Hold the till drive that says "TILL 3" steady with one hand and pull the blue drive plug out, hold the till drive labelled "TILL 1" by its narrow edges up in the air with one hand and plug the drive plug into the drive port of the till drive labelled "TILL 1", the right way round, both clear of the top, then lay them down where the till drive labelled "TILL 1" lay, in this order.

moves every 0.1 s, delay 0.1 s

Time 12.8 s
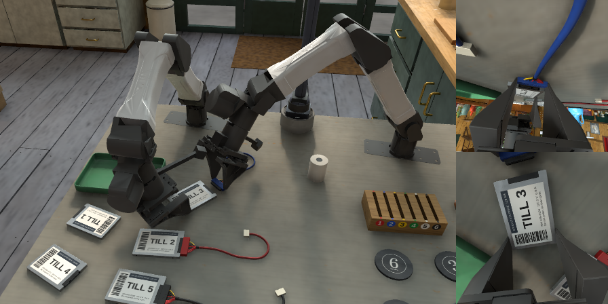C538 R470673416517598514561500421069 L494671435451579463558497418045

L569533522
R465523444476499519500
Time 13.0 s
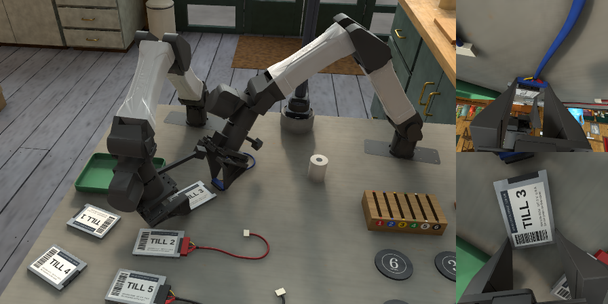C538 R470673416517598513561500420069 L494671435451579463558497418045

hold
hold
R481513472488499509500 L535517512505503483500
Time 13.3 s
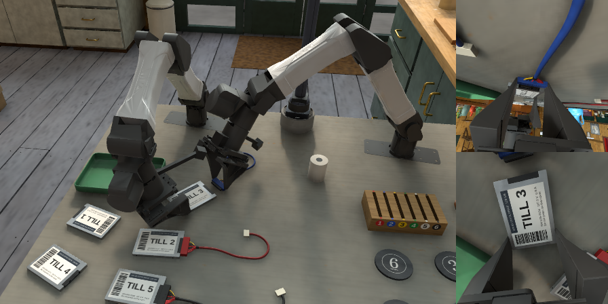C538 R470673416517598513560501420069 L494671435452579463558497418045

R494505494497500502510 L508501503501500496500
R497503499500500500500 L506493503500500498500
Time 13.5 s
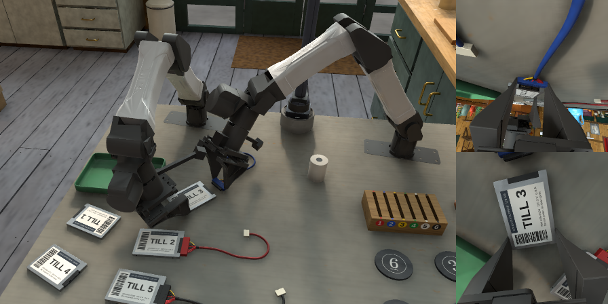C538 R470673416517598514560501420069 L493670435451578462558498419045

R496504500 L509485505501502497500
R496503499 L514472504502505495500
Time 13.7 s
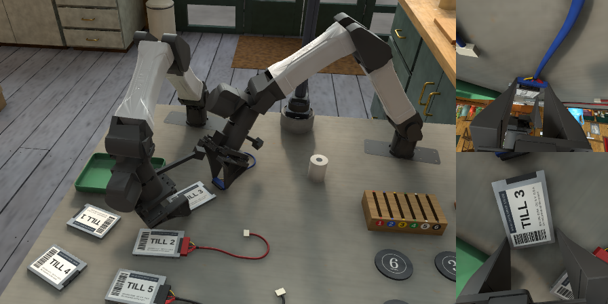C538 R471673416519597514559500419075 L493668435450578462558497419045

R495501499 L512461501502510494500
R495493499 L511458497502518493500
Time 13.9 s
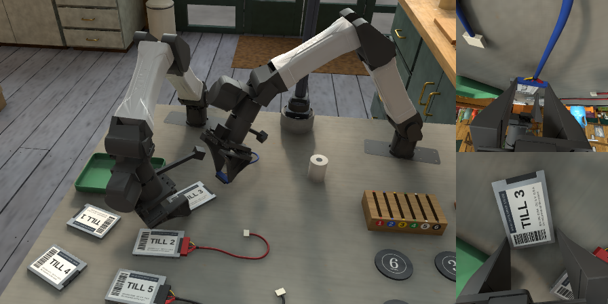C538 R471672416519597514559500419075 L496661435452581466554496416045

R495483499 L511462491503525492500
R490471496500504506500 L511472487504529492500
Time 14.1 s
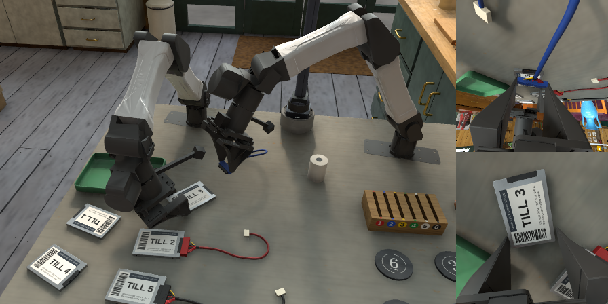C538 R470670416518597514560500420075 L498654433451583474540495409045

R483463492501510510500 L511481485504531494500
R477465488502518515500 L511492485504531497500
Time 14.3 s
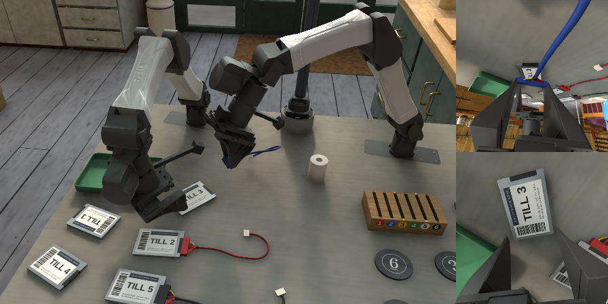C538 R468664415513598513555504417075 L500649431451586486521496402045

R473472486502522518500 L512497485504532499500
R471484487500524520500 L511499485504531503500
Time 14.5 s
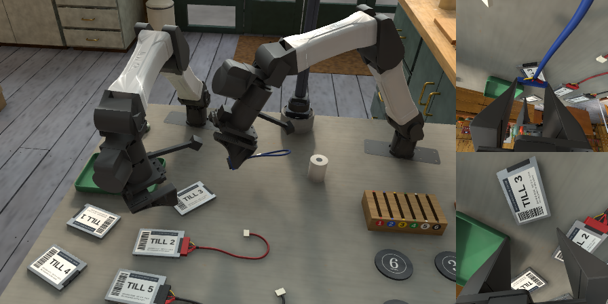C538 R464659412507599513546508412075 L501649428450587496506498400045

R469492487498525521500 L511500484504531506500
R469497488497525520500 L511500485503530509500
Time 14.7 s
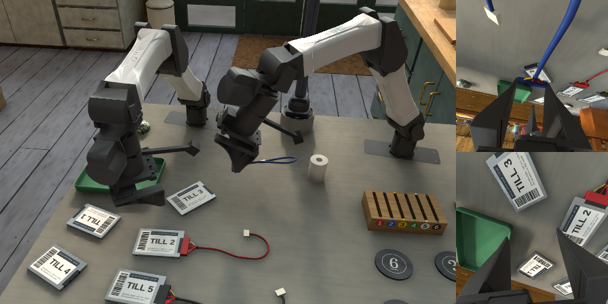C538 R459656410496599512530513406075 L503648425448585508486501401045

R469498486496525519500 L511500486503529510500
R469501486496525517500 L510500488502524511500
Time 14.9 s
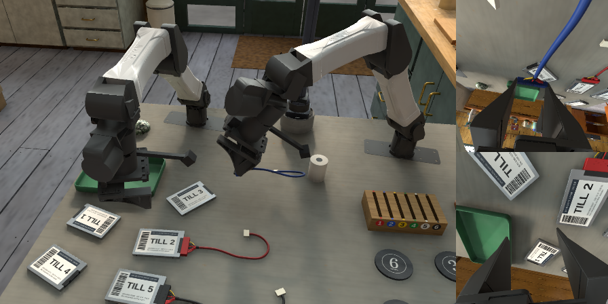C538 R451655407482598511508513401075 L506648422445581523462500407045

R468503485496524516500 L507499491502519510500
R467507486496525515500 L505499495501511507500
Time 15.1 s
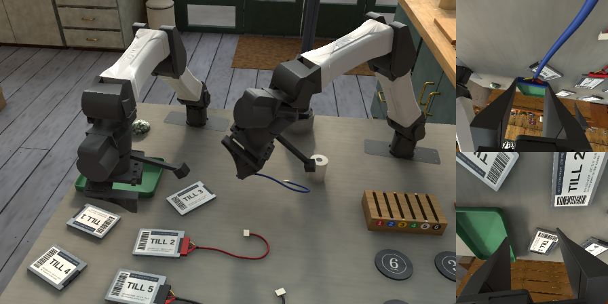C538 R447656405476596512496511401075 L507648420444578529453499412045

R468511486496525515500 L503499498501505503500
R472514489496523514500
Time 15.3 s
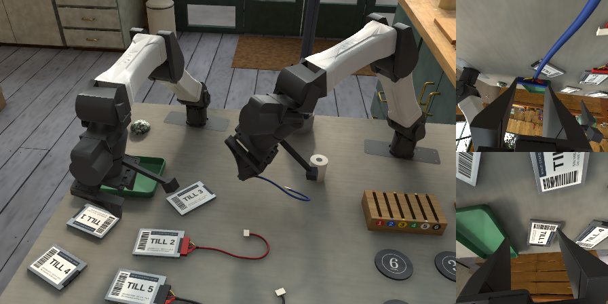C538 R440658401467593514475505403075 L508648419443575533448497415045

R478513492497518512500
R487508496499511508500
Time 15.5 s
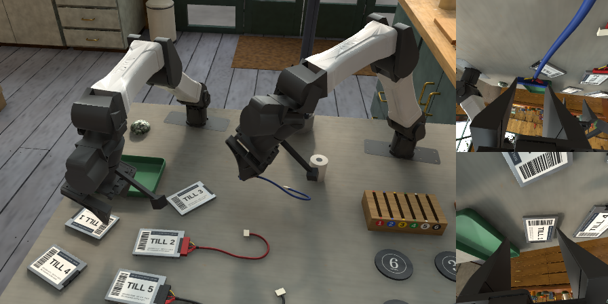C538 R436660400462591516465502406075 L508648419443575533447497415045

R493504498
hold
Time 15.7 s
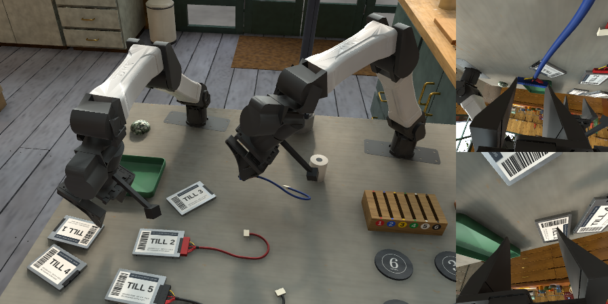C538 R434661399459590518459499409075 L508648419443575533447497415045

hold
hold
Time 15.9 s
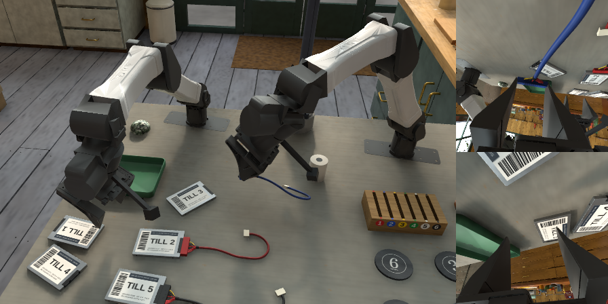C538 R434661399459590518459499409075 L508648419443575533447497415045

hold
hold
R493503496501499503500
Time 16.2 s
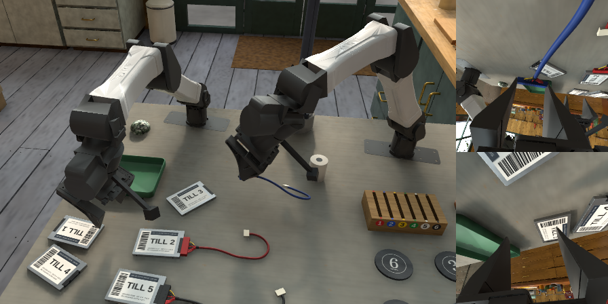C538 R434661399459590518459499409075 L508648419443575533447497415045

R486506490502496506500
R480510485503493509500
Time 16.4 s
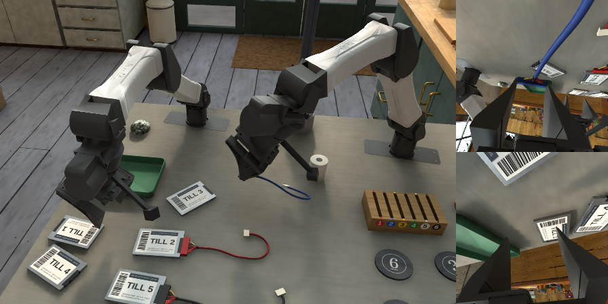C538 R432662398457589517460499408075 L508648419443575533447497415045

R478512484503492511500
R483513490503494508500
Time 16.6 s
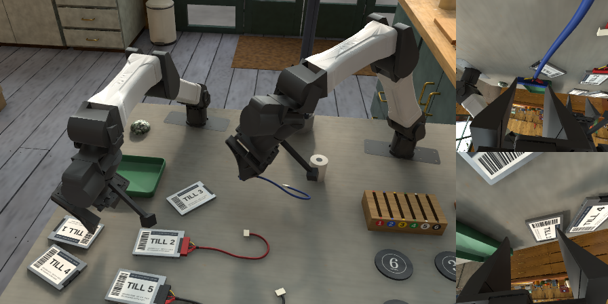C538 R429663394451586516464497407075 L508648419443575533447497415045

R490512496
R496508499
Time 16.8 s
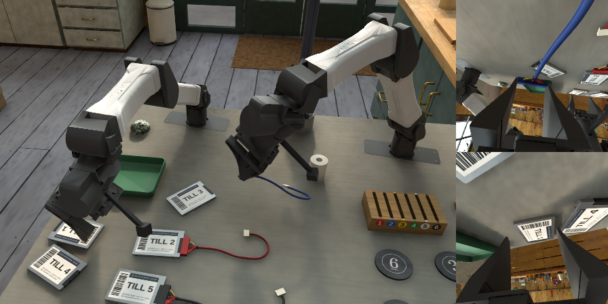C538 R426666392447583516468497405075 L508648419443575533447497415045

hold
R499502500
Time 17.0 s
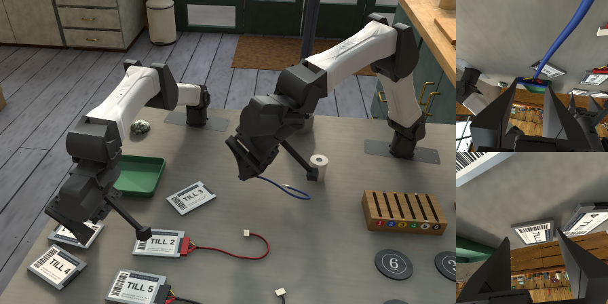C538 R425667392446583516468497405075 L508648419443575533447497415045

hold
hold
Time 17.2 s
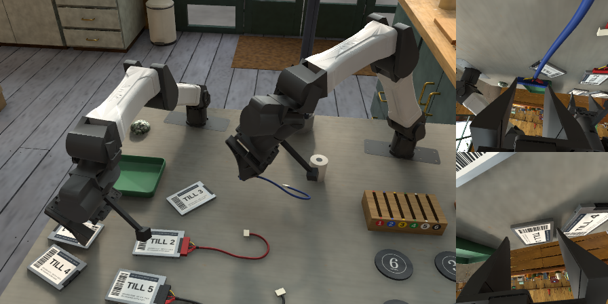C538 R425667392446583516468497405075 L508648419443575533447497415045

R499503500500500501500
R498506499500499501500
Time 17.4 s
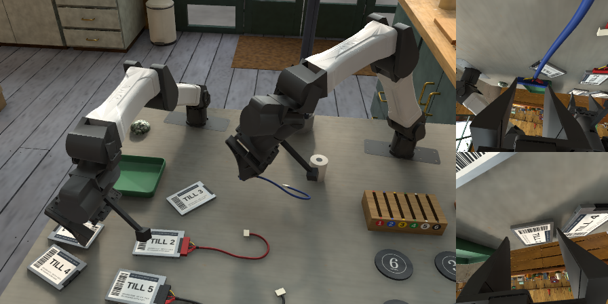C538 R425667392446583516468497405075 L508648419443575533447497415045

R498508499
R498508499
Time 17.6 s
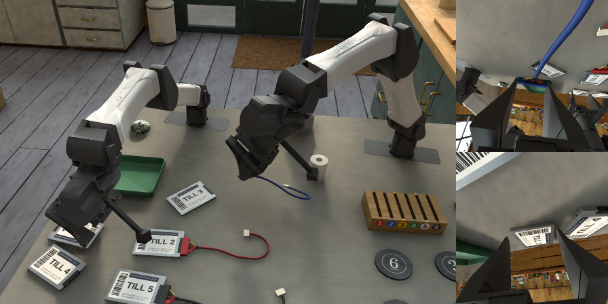C538 R425669392446583516468498405075 L508648419443575533447497415045

R498507499499500501500
R498506499
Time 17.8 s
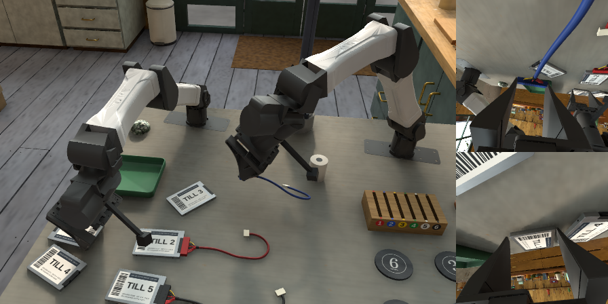C538 R425671392446583516468498405075 L508648419443575533447497415045

hold
hold
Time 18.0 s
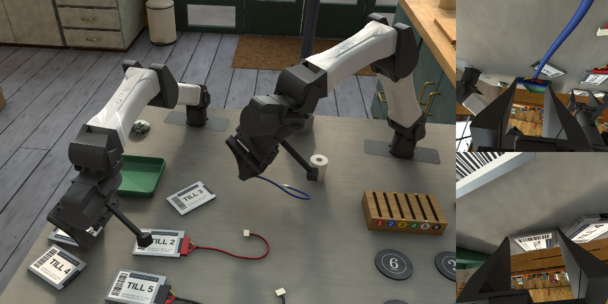C538 R425671392446583515468497405075 L508648419443575533447497415045

hold
R498504499500500500483
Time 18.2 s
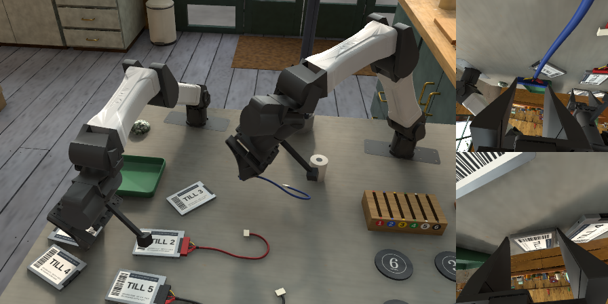C538 R425671392446583515468497405075 L508648419443575533447497415045

hold
hold
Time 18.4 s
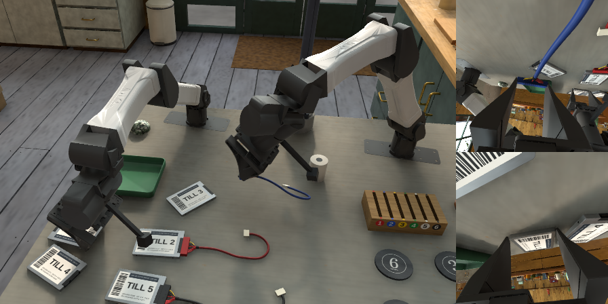C538 R425671392446583515468497405069 L508648419443575533447497415045

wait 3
R499495500
R500485501501499500500
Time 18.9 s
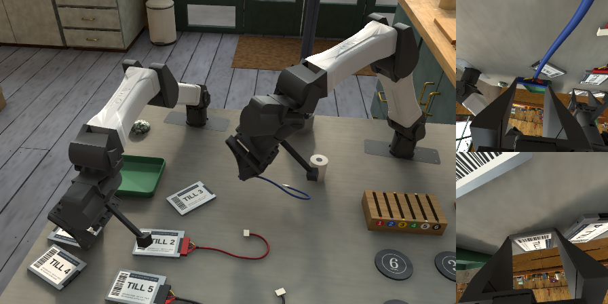C538 R425671392446583515468497405069 L508648419443575533447497415045

R506472505503492496500
R513464510506484492500
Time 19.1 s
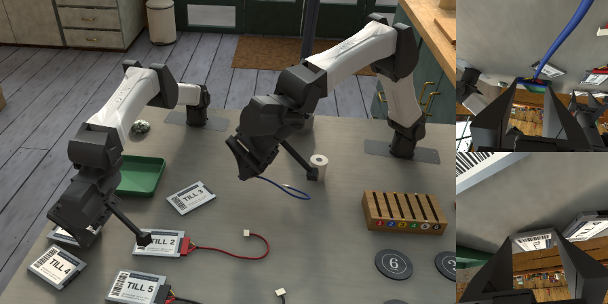C538 R425668392446583515469497405069 L508648419443575533447497415045

R521462516508474486500
R527463520510466483500
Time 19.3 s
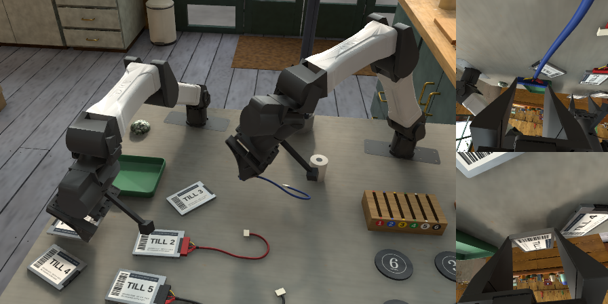C538 R427663393448585513477501403069 L508648419443575533447497415045

R531471523510460482500
R530480525509458482500
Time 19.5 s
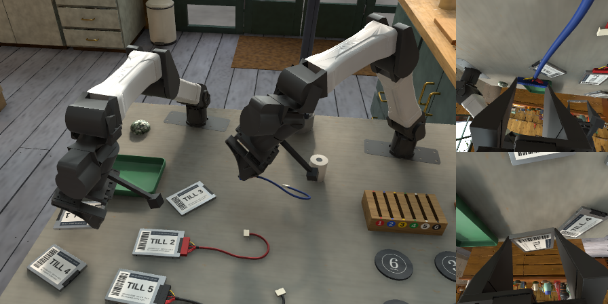C538 R434655398458590507506510401069 L508648419443575533447497415045

R530487525506457483500
R530493524504456484500
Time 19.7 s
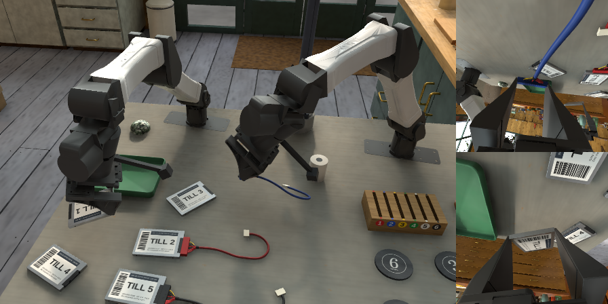C538 R439652403468595503534514407069 L508648419443575533447497415045

R529497523501456486500
R529499523499455487500
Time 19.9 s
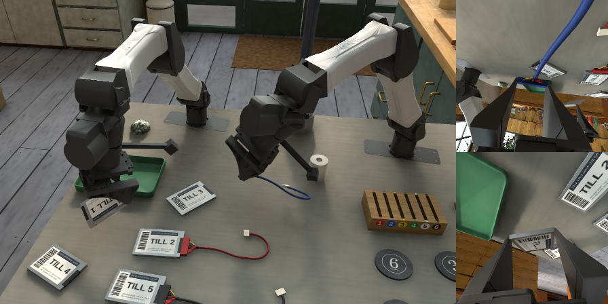C538 R444651406476597498554512417069 L508648419443575533447497415045

R529498523497455488500
R528499524496454489500
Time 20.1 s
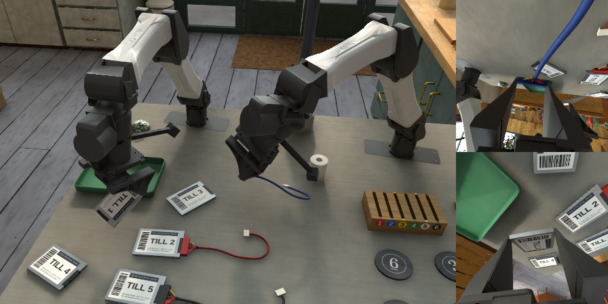C538 R449651411486599493576507436069 L508648419443575533447497415045

R527499522494455490500
R528499521492455491500
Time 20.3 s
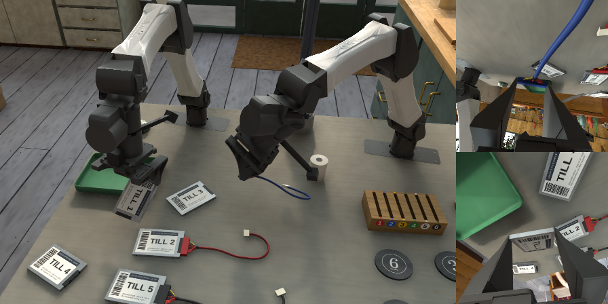C538 R455650415496599488592499461069 L508648419443575533447497415045

R528499521489455491500
R527499522487455492500
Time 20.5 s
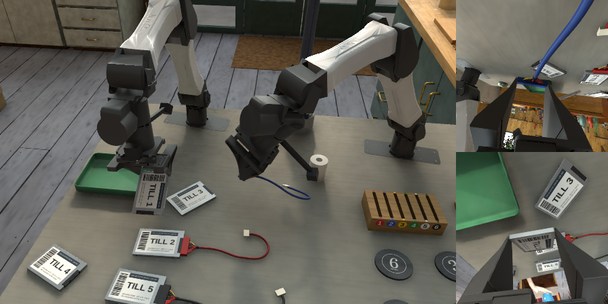C538 R461650421509598483599490497069 L508648419443575533447497415045

R526500522485456493500
R526500521483457493500
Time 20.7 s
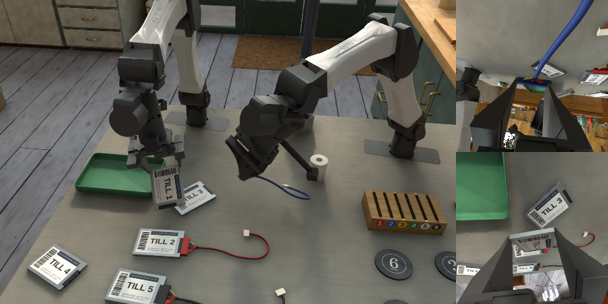C538 R466650425520596479595486527069 L508648419443575533447497415045

R527500520481457494500
R528499519480458494500
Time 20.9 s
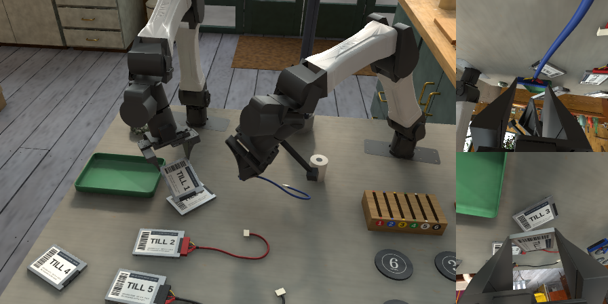C538 R471650429530592476584486553069 L508648419443575533447497415045

R525498517481464495500
R520497513484472496500
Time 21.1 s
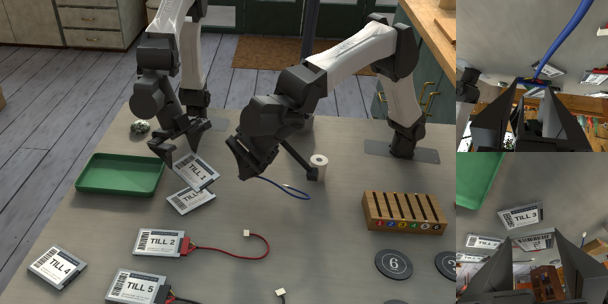C538 R476650433540588475566492575069 L508648419443575533447497415045

R512498507490483498500
R506499502
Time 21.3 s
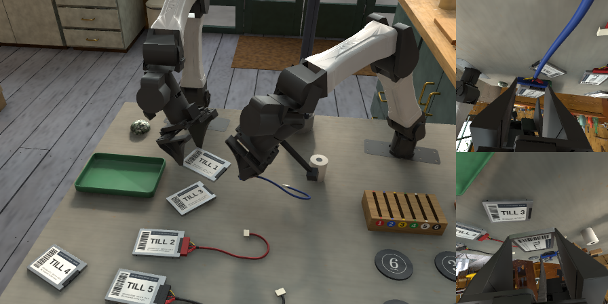C538 R479650436546585474553498585069 L508648419443575533447497415045

hold
R502499499498499499500
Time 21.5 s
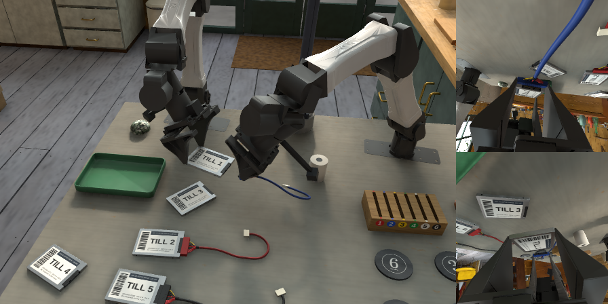C538 R480650436547585474550499587069 L508648419443575533447497415045

hold
hold
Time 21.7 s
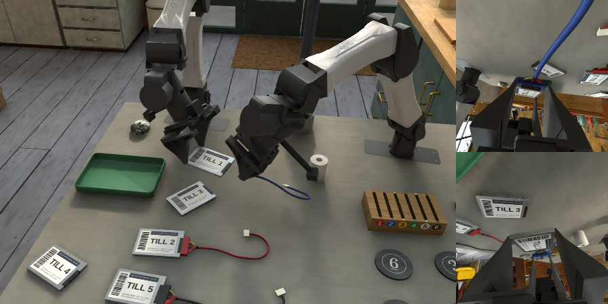C538 R480650436547584474550499587069 L508648419443575533447497415045

L493500503501501505500
L486501504501501509500
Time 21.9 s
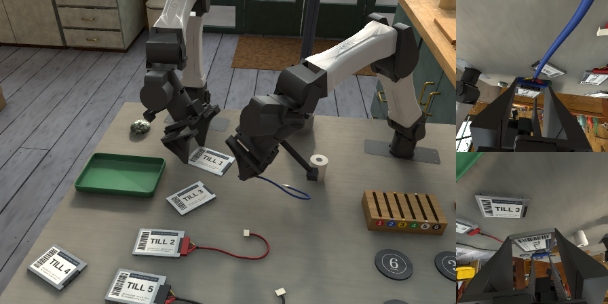C538 R480650436547584474550499587069 L508648419442575533447497415045

L485500505
L488498505500501503500
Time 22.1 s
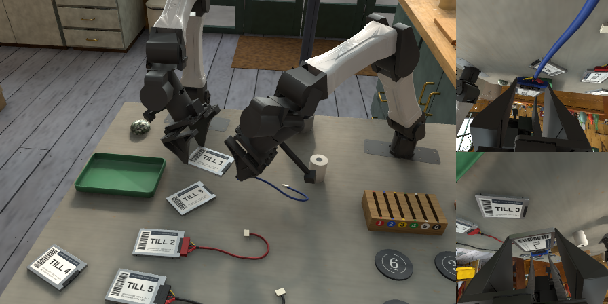C538 R480650436547584474550499587069 L506649420439572534447495415045

L491498506501502501500
L493499505501501500500
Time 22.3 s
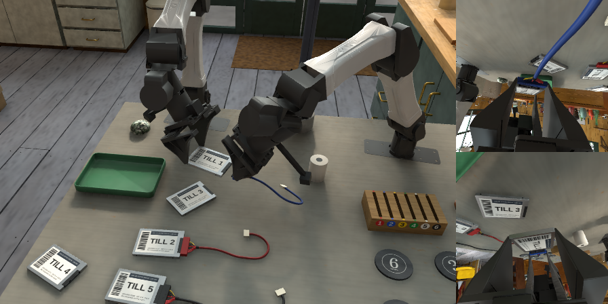C538 R480650436547584474550499587069 L503648421438570534447493416045

L496500504
hold
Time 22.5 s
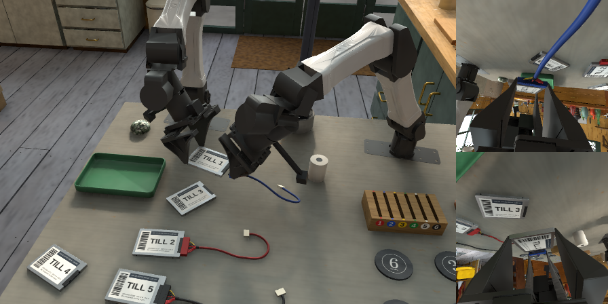C538 R480650436547584474550499587069 L502648421438570535446493416045

hold
hold
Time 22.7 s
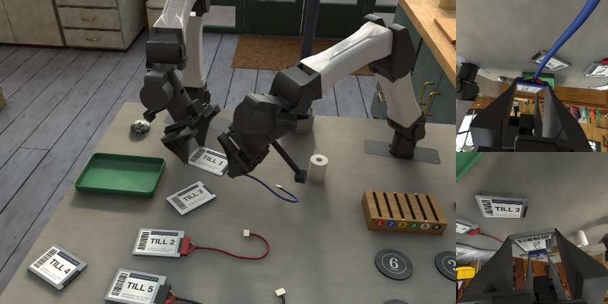C538 R480650436547584474550499587069 L501648421438570535446494416045

hold
hold
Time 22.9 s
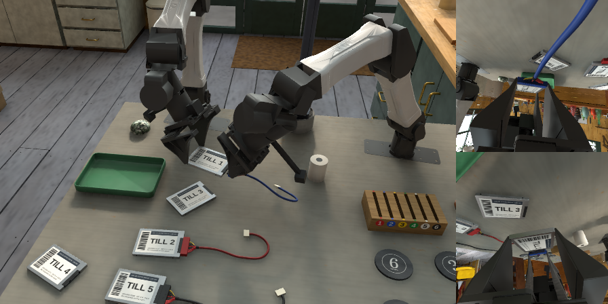C538 R480650436547584474550499587069 L501648421438570535446494416045

hold
L498503502501500498500
